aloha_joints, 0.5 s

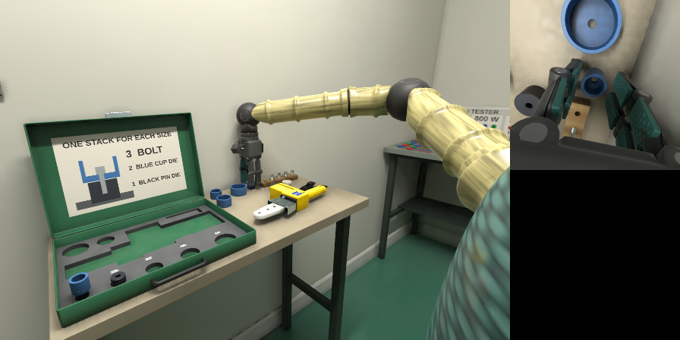R joints 126 57 50 86 -71 -83 -49, 790 -509 838, 0 0 -100, 94 -35 0, 43. Torso joints 406. Base. Camera 202 214 1142, 59 -76 -28, -79 -61 -2
[2.204, 1.001, 0.868, 1.499, -1.237, -1.451, -0.850, 0.38, 0.406, 0.000, 0.000, 0.000]

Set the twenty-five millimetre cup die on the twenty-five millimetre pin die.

[2.199, 1.003, 0.863, 1.502, -1.238, -1.440, -0.850, 0.02, 0.406, 0.000, 0.000, 0.000]
